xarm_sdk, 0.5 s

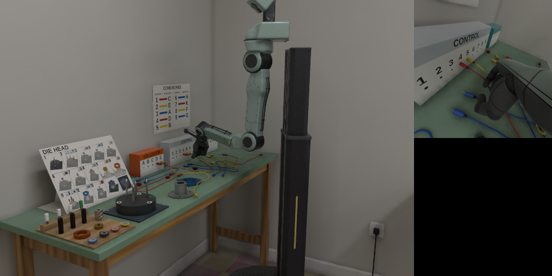R 436 -351 49, 33 -9 -94, -27 -96 0, 11, tips 23 35 129, 23 78 131, 8 53 90, -13 48 80. Base. Camera 193 1939 586, 7 -98 -18, -100 -7 0
arm.set_servo_cartesian([436.4, -350.7, 48.7, -179.9, -20.1, -15.7])
arm.set_gripper_position(80)
arm.move_thumb(22.5, 35.3, 129.1)
arm.move_index(23.4, 77.5, 130.6)
arm.move_middle(8.2, 52.7, 89.5)
arm.move_ring(-13.3, 48.2, 79.5)
base.move(0.0, 0.0, 0.0)

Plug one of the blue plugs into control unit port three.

arm.set_servo_cartesian([461.7, -357.8, 23.2, -180.1, -19.7, -17.0])
arm.set_gripper_position(77)
arm.move_thumb(21.8, 35.5, 128.4)
arm.move_index(23.4, 77.6, 130.5)
arm.move_middle(8.2, 52.7, 89.6)
arm.move_ring(-13.3, 48.7, 79.0)
base.move(-0.1, 0.0, 0.0)
